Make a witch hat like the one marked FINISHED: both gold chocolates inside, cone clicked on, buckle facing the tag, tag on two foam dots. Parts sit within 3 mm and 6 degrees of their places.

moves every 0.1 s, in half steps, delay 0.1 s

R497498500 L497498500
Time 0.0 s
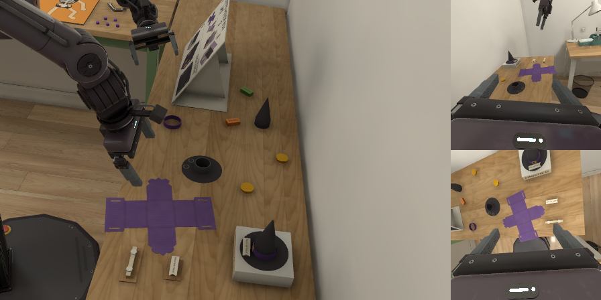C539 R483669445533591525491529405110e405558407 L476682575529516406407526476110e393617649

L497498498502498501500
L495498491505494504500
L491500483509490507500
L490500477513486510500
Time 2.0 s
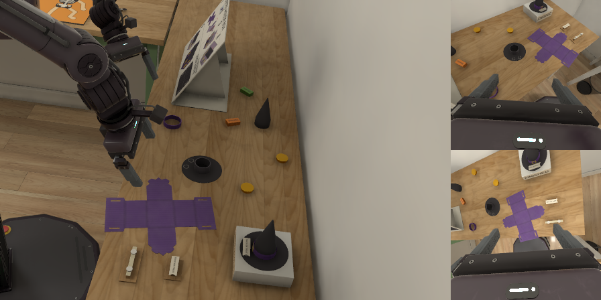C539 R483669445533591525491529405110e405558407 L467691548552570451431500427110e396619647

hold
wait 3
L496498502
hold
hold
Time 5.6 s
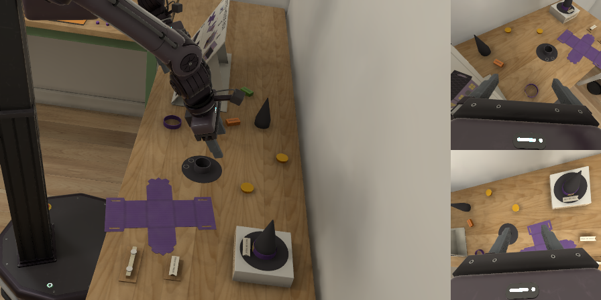C539 R526683479541589518495522402055e447569435 L495691582552571452432500427110e425619681

R550574527487500484500
R545574533488500483500
R541574538488500483500
R535574543488500486500
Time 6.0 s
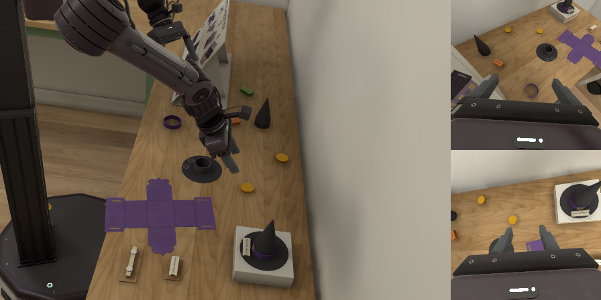C539 R536698484550586511498514401054e461588434 L495691582552571452432500427110e424619681

R529574546488500486500
R525574548490500484500
R521572550491500485500
R515564548492500488500
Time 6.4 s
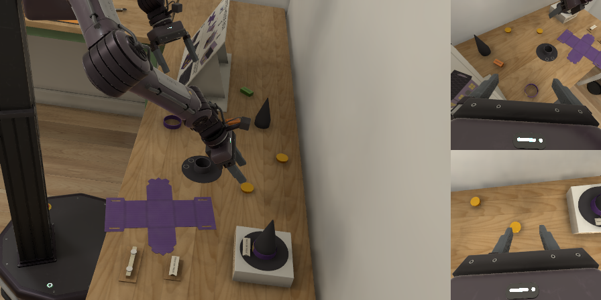C539 R544717495560580503499505400054e469610439 L495691582552571452432500427110e424619681

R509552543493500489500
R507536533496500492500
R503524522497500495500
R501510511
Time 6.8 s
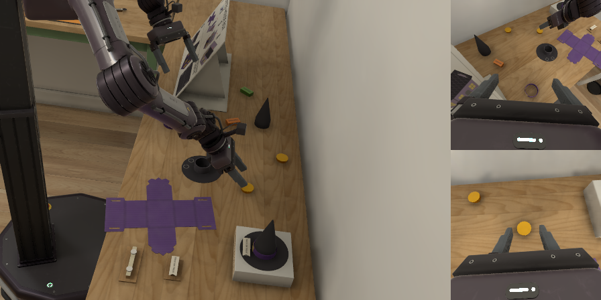C539 R547728503565576500499500400054e473625446 L495691582552571452432500427110e424619681

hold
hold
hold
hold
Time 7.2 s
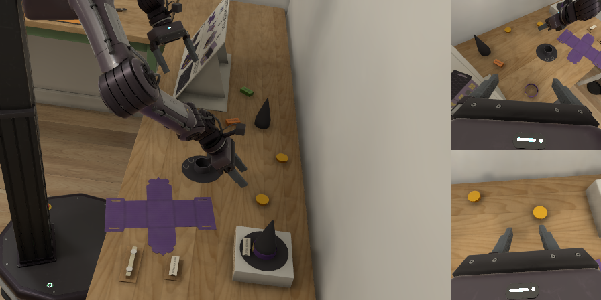C539 R547729504566576499499500400054e473628448 L495691582552571452432500427110e424619681

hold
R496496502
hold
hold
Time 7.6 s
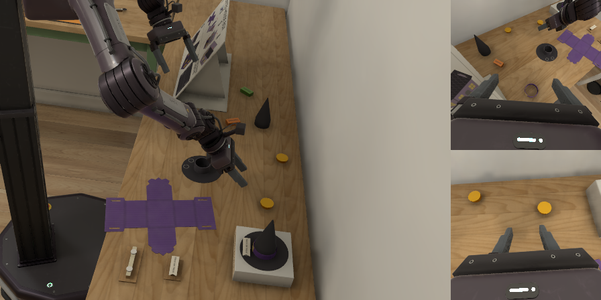C539 R547728504566576499499500400054e473627448 L495691582552571452432500427110e424619681

hold
R507496491
R518494481
R529492470
R538494459
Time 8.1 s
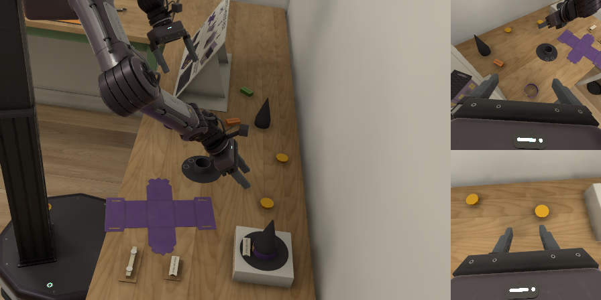C539 R550728502566576499499500400054e473627447 L495691582552571452432500427110e424619681

R541498456501500498500
R537504460
R526506470
R518504481
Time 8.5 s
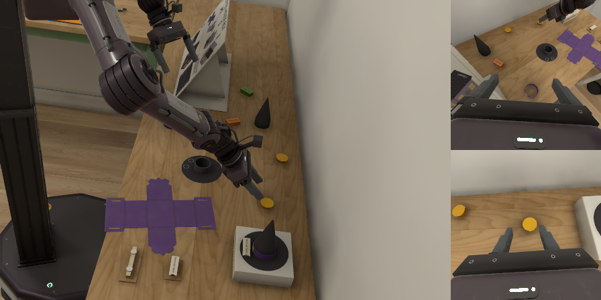C539 R559728492566575500499500400054e474625447 L495691582552571452432500427110e424619681

R509500492
hold
hold
hold
R504506501500502500496e511504509
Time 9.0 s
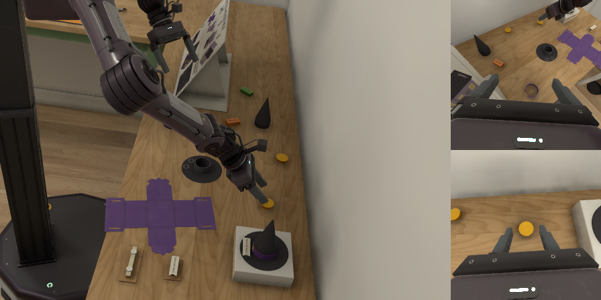C539 R561729491566575500499501400054e474625447 L495691582552571452432500427110e424619681

R512516502
R517522501499500502500
R517528501
R514522501
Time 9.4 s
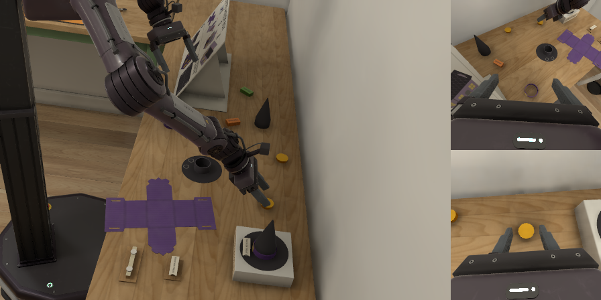C539 R563732491566576499498500400050e477628450 L495691582552571452432500427110e424619681

R504514501500500500496
R500508500
R497504500500500500496
hold
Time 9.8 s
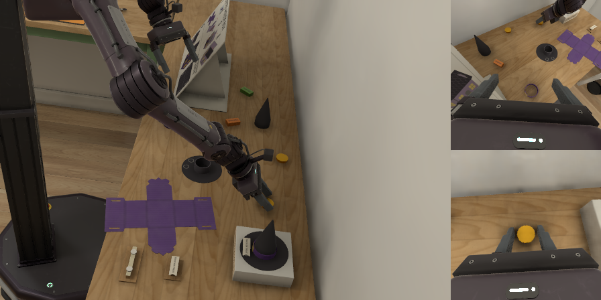C539 R566736491565576499498500400046e478631453 L495691582552571452432500427110e424619681

R499498502500500500496
hold
R499496502498500499496
hold
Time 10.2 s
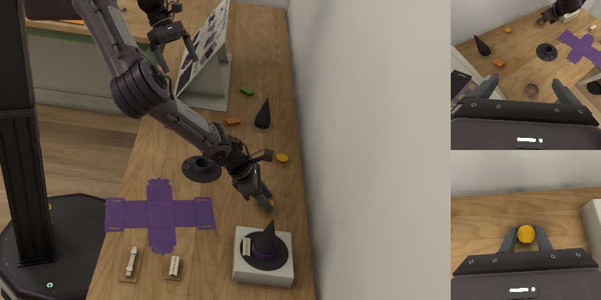C539 R566737491565576499498500400038e478631453 L495691582552571452432500427110e424619681

hold
R496484502
R491468505500500500496
R474462513500498500500
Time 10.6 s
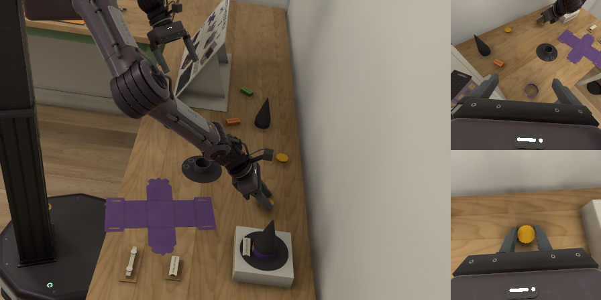C539 R566736491565576499498500400036e478630452 L495691582552571452432500427110e424619681

R456464524501494498500
R436468536500492500500
R424474544500492500500
R419480548500490500500
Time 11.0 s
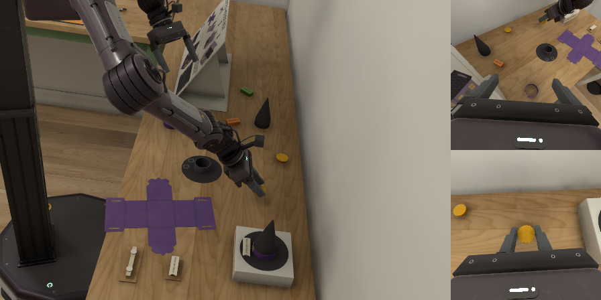C539 R557728496565576501502500400036e475625447 L495691582552571452432500427110e424619681

R417482549500490500500
R415488550500490500500
R415492550500490500500
R415496550500490500500
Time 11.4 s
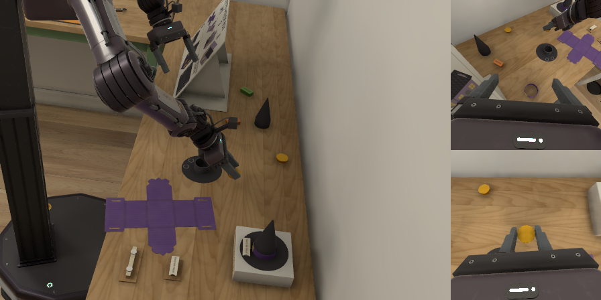C539 R539724506565576506509500400036e472622444 L495691582552571452432500427110e424619681

R417500549500490500500
R427504544498492499500
R439508535498494499500
R453506527501494498500
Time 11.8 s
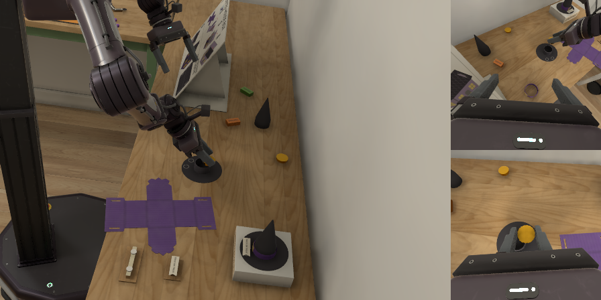C539 R521724517564576510516499401036e470626445 L495691582552571452432500427110e425619681

R468504518
R484502510
hold
hold
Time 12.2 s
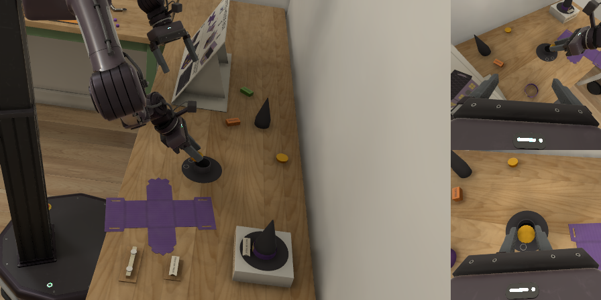C539 R514726521564576512519500402036e469630446 L495691582552571452432500427110e425619681

R498498499
hold
R509504502
R517510504500498500500
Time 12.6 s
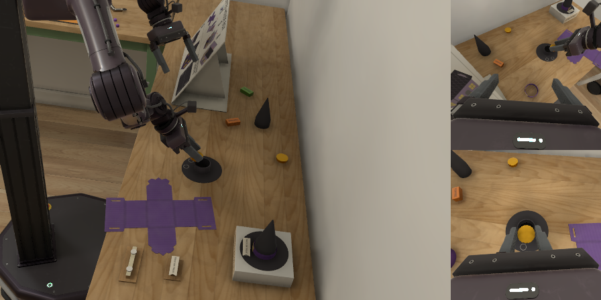C539 R514726521564576512519500402036e469630446 L495691582552571452432500427110e425619681

R522514505
R520518503
R512520502
R502516501500500500511
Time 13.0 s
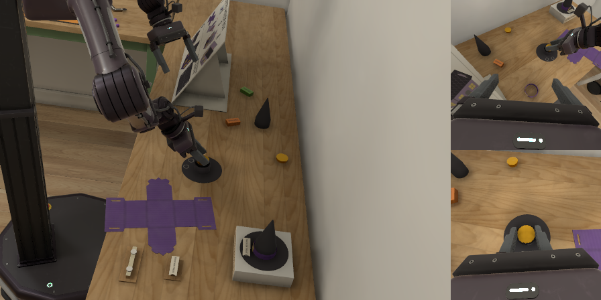C539 R519730522564576513520500402036e470631448 L495691582552571452432500427110e425619681

R497508500
R496502499
hold
hold
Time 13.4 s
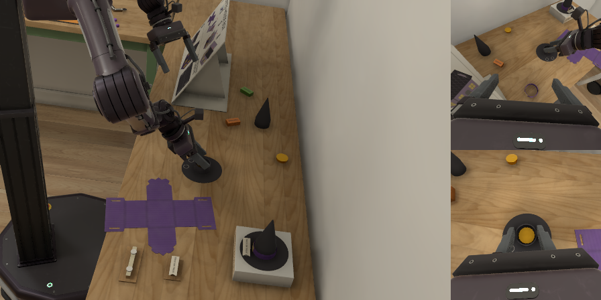C539 R519732522564576513520500402047e470633449 L495691582552571452432500427110e425619681

hold
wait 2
R493484499
R491470498500500500507
R505470504
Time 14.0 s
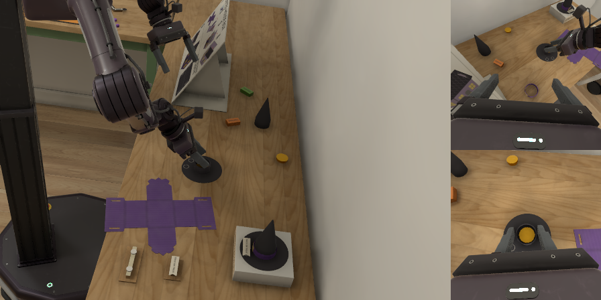C539 R518729522564576513520500402047e470632448 L495691582552571452432500427110e425619681

R527476511500498500500
R553480520
R574484526500498500500
R590486531
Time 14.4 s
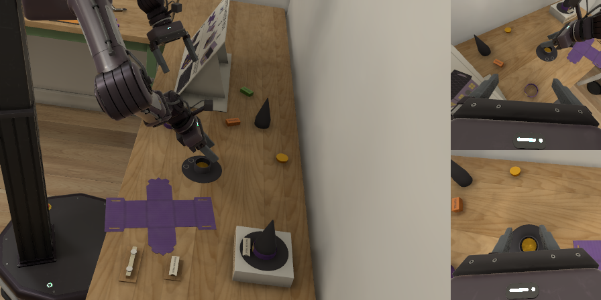C539 R527725525564576513521500402054e471630448 L495691582552571452432500427110e425619681

R596490533500498500500
R598496534500496500500
R598500534
R598506534501498498500
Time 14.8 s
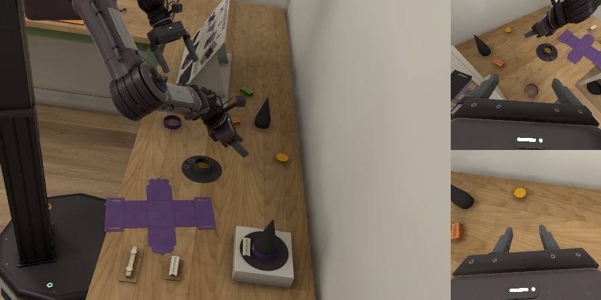C539 R549724532564576515523500403054e477634454 L495691582552571452432500427110e425619681

R593510534501496498500
R586514530
R574514526500498500500
R553512520
